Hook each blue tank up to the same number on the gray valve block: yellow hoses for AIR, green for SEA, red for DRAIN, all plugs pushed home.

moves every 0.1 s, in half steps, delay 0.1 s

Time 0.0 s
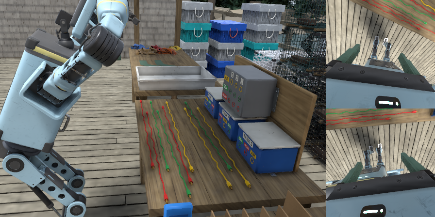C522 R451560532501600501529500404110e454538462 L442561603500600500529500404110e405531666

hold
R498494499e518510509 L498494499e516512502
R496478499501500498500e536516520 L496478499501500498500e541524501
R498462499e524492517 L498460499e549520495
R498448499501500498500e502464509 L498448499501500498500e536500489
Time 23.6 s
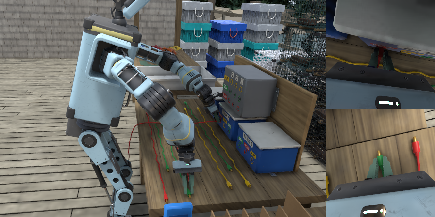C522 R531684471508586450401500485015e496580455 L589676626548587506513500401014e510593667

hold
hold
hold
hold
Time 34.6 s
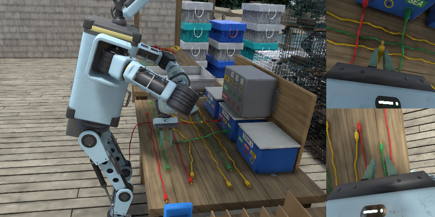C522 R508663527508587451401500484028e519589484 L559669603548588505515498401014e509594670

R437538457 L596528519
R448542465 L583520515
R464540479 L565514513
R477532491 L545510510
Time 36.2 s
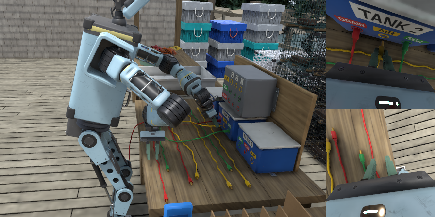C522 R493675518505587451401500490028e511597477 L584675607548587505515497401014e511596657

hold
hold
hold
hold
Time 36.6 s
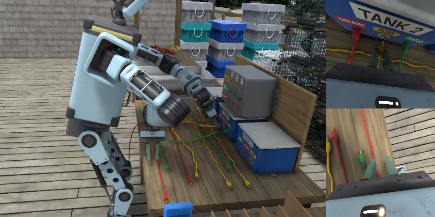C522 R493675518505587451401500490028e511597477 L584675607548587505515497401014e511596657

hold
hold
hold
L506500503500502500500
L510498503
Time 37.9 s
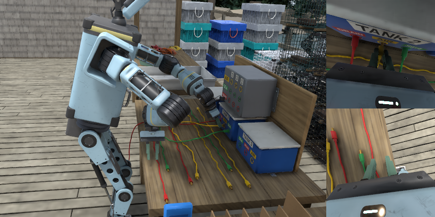C522 R493675518505587451401500490028e511597477 L588675608548588504513498401014e511596654

L524498505
L527498508
L535498509
L541500511
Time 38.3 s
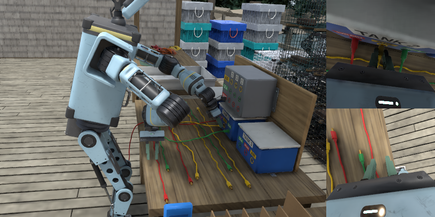C522 R493675518505587451401500490028e511597477 L590675608547588504513498401014e511596652

hold
hold
hold
L519498507
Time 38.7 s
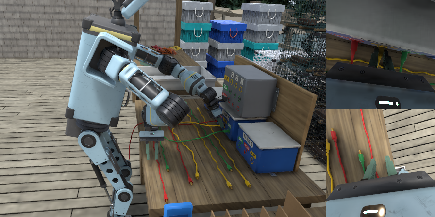C522 R493675518505587451401500490028e511597477 L591676608546589504513498401014e511596650

L510498503
L502498500
L496498499
L496498499
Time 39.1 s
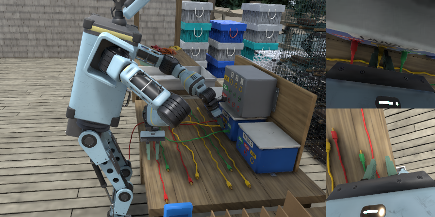C522 R494675518505587451401500490028e511597477 L591676608548588504513498401014e511596652

hold
hold
R501496510500496502503 L496498499500500500516
R503492523504490503500 L494496499
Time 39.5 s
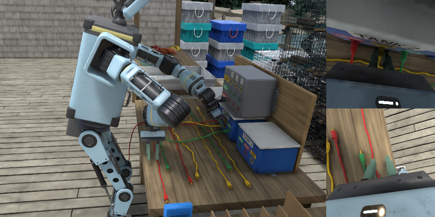C522 R493675518505587451401499489028e511597477 L591676608549587504513498401014e511596652

R505486541507482505500 L486486498
R507482557509476509500 L479474503
R508480566509474509500 L460462511
R507482568509472509500 L441452520
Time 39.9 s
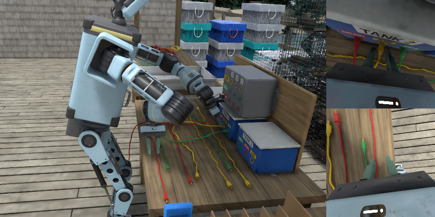C522 R494672528507590456403495474031e515597482 L587671609549587504513498401030e511594656

R505482569511472509500e529494552 L430456529500492500500
R505482571511472509500 L425464536500482500500
R503484569511472511500 L428474543500474502500
R503486571511472511500 L433478552500466502500
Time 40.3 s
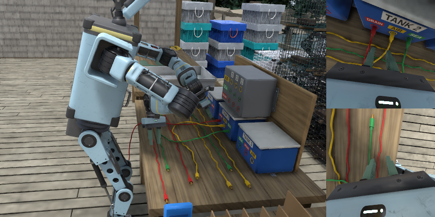C522 R495668543509593465412491453031e521596494 L571662615548587508522497402030e510588673

R501488573511470509500 L438482558500464502500
R499488572511470509500 L443484565500464502500
R497488570511472511500 L448484570502464502500
R497490570511472511500 L452486572502464502500
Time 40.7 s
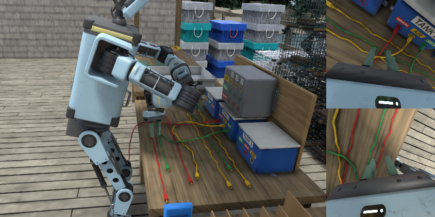C522 R495665559508596475426489434031e525596505 L558658629544588520547497412030e506587684

R495494570511472509500 L456486573500464502500
R493494572511472509500 L458486575500464502500
R493494572511472509500 L460486577500464502500
R490496573511472509500 L462488578502464502500
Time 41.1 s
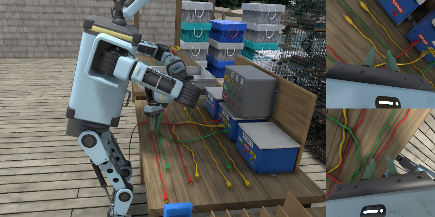C522 R494663575505599484443490419031e527595516 L548655645536588531569498428030e500585695

R489498571511470511500 L464488578502464502500
R487500571511470511500 L467486578500464502500
R487502571511472509500 L467488580500464502500
R483504570511472509500 L465490580500466500500
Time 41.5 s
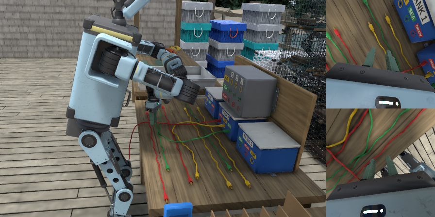C522 R491663591500600492463493407031e528596527 L541652663524588540586499449030e492584705

R481506570511472509500 L466490578502464500500
R479508570511472509500 L468492576502464502500
R474512571509476509500 L467498578500464502500
R473516571505484507500 L467502580500468502500
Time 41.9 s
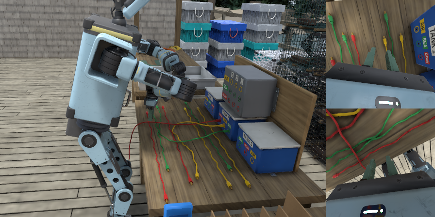C522 R486664607494600499484498401031e526597538 L533650680512588545597500475030e483582714

R466522572504492503500 L467512582500480500500
R465526570 L469524579
R466526560 L476536561
R472522545 L485540540
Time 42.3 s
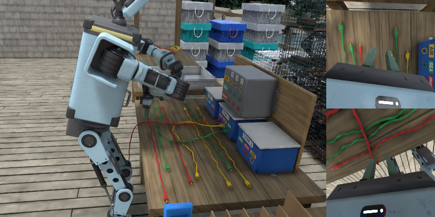C522 R479669623491600500490500401031e519601553 L526654698506588546599500487030e471580722

R480516528 L493534519
R488510517 L497524506
L500510500
hold
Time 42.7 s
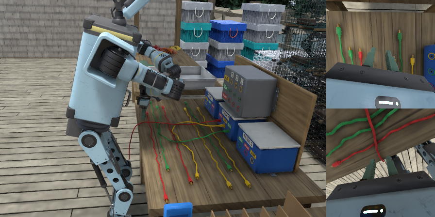C522 R475673628491600501490500401031e514604560 L525661702506588546599500487030e467582723

R500500500
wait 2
R500508500500498500495
R500518502
R500528502500496500500
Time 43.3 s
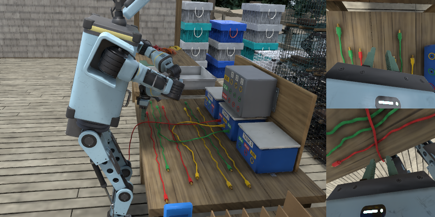C522 R475673629491600501490500400028e514604560 L525661702506588546599500487030e467582723

R500534502
R500536502500496500500
R500534500500496500500
R498526500500496500500
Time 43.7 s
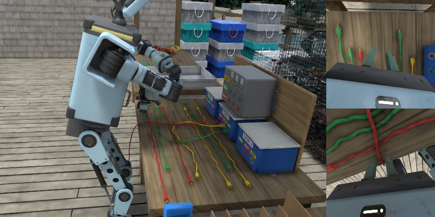C522 R475680629491600500493500400026e511607561 L525661702506588546599500487030e467582723

R500514500
R500506500
hold
L500502500
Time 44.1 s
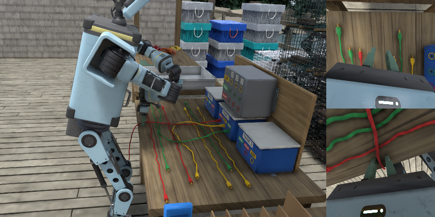C522 R475684629491600500495500400026e510608561 L525661702506588546599500487030e467582723

R500500500500500500475
hold
hold
hold
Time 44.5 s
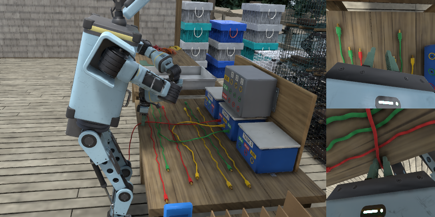C522 R475684629491600500495500400007e510608561 L525661702506588546599500487030e467582723

R500498500
R502492500
R504482501
R508466501
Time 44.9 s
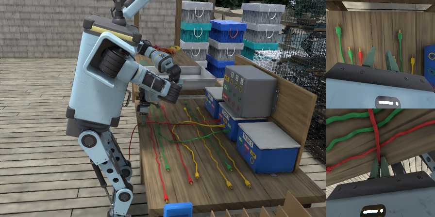C522 R475684629491600500495500400005e511608561 L525661702506588546599500487030e467582723

R510448499
R516430498
R520418499
R524412501
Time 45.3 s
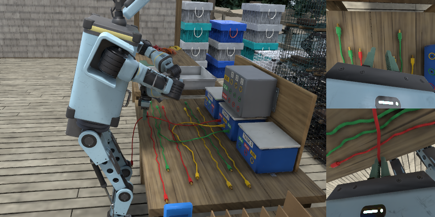C522 R477672629492600500495500400005e515603560 L525661702506588546599500487030e467582723

R528412502500502498500
R532410502
R534412502499502496500
R538416503499502494500
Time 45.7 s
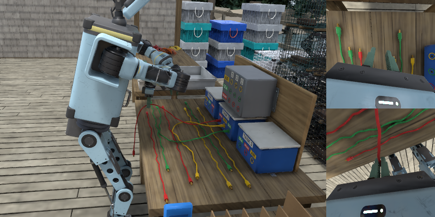C522 R483652629493600501494501400005e521592559 L525661702506588546599500487030e467582723

R542416505499504494500
R548418506499504496500
R553420509499502496500
R559426510499502494500
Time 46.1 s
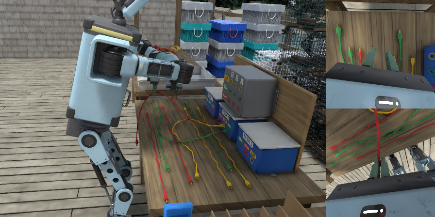C522 R492634630497600500492500400005e524581559 L525661702506588546599500487030e467582723

R561430510499504494500
R567432511499504494500
R571436509
R576442506501502494500
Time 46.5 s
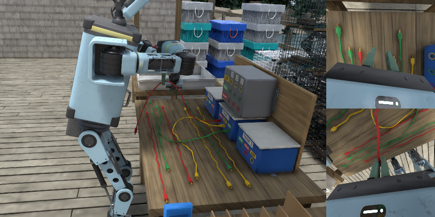C522 R506618632501600499490500401005e526570558 L525661702506588546599500487030e467582723

R580448504499504494500
R582452503499504494500e501448494
R585456499501502494500
R585462495501502494500
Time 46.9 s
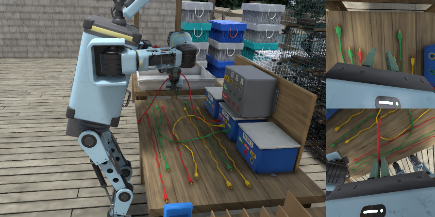C522 R523606633504600499487499401005e527560557 L525661702506588546599500487030e467582723

R584470493499504494500
R580476490
R568484491499502496500
R554488491
